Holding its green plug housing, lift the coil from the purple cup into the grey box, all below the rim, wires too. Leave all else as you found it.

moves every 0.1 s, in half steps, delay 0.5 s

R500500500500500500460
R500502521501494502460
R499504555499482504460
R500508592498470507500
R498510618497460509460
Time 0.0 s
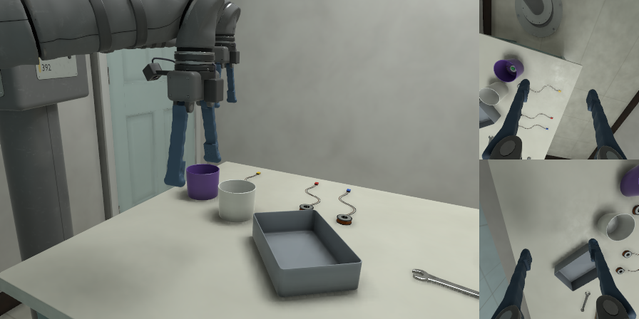C517 R482547389500600500536500593124e411495347 L489534515500600500536500593124e449478588

R499512628497456509460
R497514631497454509460e575510573
R499516628497454509460e573514579
R499518624497454511500e570514583
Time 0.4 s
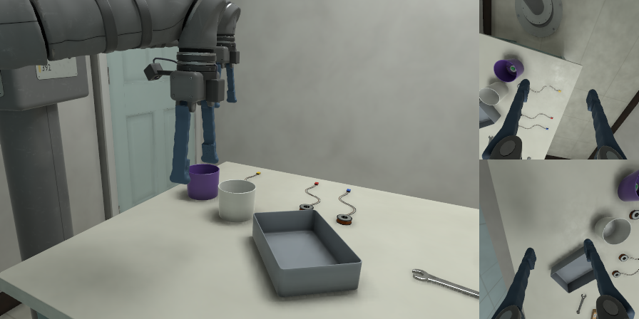C517 R482547394499600500530500595092e413495348 L489534515500600500536500593124e449478588

R500518618497454511460e565512586
R498518612499452511470
R498520606499452511500
R499522601499452509500
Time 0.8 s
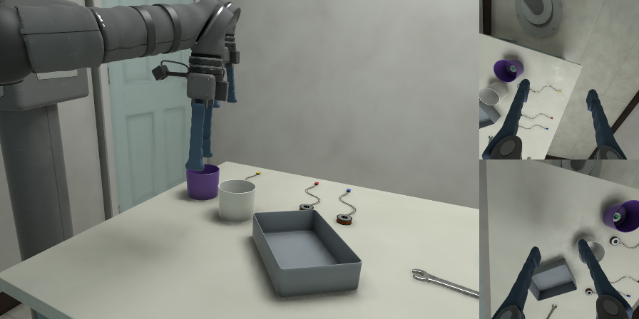C517 R482549415494600497505504600082e425496358 L489534515500600500536500593124e449478588

R499524595497454509500e543518589
R499524590497454509500e537522589
R499524584497454509500e532524588
R500524578499452509500e527518584
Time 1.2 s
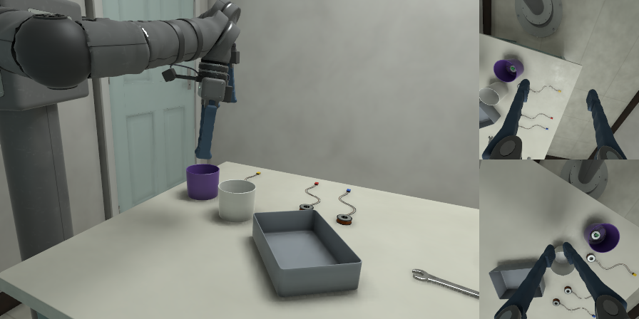C517 R481552435488599492477505597017e436498373 L489534515500600500536500593124e449478588

R498526574499452509500e523506579
R498528568499452509500
R500528559497456509500
R501524548499462509500
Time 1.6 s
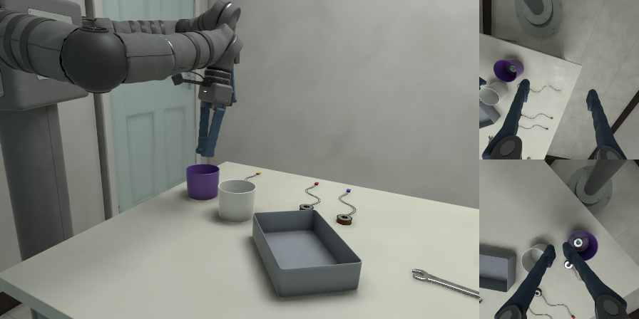C517 R481556451485598487451504587017e444500388 L489534515500600500536500593124e449478588

R500518532498472507500e507506542
R499510517e502500520
hold
hold
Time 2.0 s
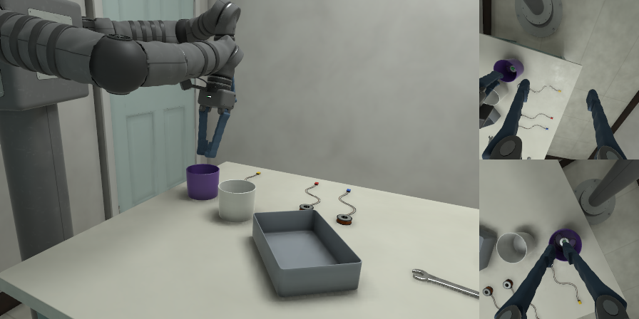C517 R480561463484597481429502570017e448502402 L489534515500600500536500593124e449478588

hold
R492526488
R486552477500502500500
R481574468500504500500
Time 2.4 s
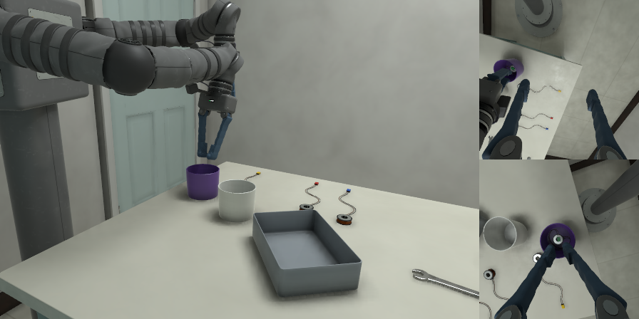C517 R480564468483596477419500559017e449504411 L489534515500600500536500593124e449478588

R481578468
R484570476e476560476
R488558481
R493542490
R496532495500502500500
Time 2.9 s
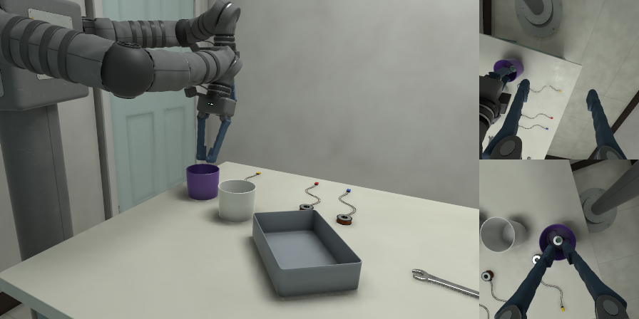C517 R479567467483596477419500559017e448506409 L489534515500600500536500593124e449478588

R499522498
R500516500
hold
R500504500
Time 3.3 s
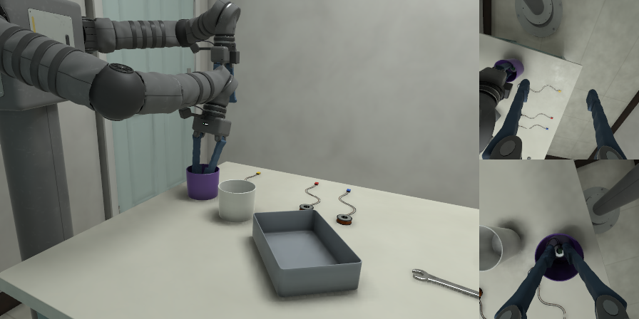C517 R477579462483596478420500560017e444516405 L489534515500600500536500593124e449478588

hold
R500504500500500500492
hold
hold
